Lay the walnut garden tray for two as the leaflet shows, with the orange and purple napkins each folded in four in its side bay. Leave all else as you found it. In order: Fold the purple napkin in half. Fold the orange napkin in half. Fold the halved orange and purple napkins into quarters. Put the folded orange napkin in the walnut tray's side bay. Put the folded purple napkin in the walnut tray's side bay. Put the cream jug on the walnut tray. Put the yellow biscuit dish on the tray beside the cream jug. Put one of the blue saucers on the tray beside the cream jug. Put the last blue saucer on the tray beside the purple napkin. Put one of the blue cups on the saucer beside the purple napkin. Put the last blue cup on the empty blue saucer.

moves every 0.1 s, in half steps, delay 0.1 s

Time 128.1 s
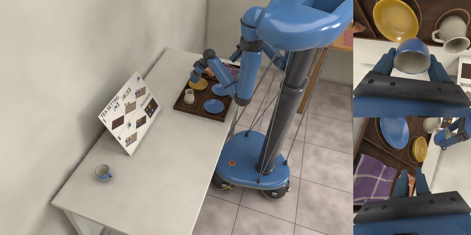C545 R586782664428562468444421475019e674770621 L525789629466590528446506416073e590773558

L606518509492534498500
L602526507489534495500
L599532504485534494500
L591538502484530491500
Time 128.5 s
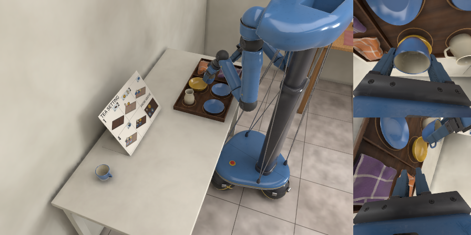C545 R586782664428562468444421475019e674770621 L548793631474591531427502432073e594772546

L579540502484528491500
L560534503486522492500
L541524502490514493500
L521512500495508496500
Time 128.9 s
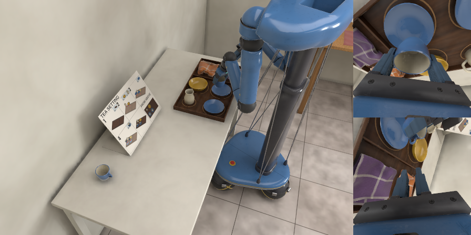C545 R586782664428562468443421475019e674770621 L566801631486596524414500450073e591772544

hold
hold
L500500500
L500502500
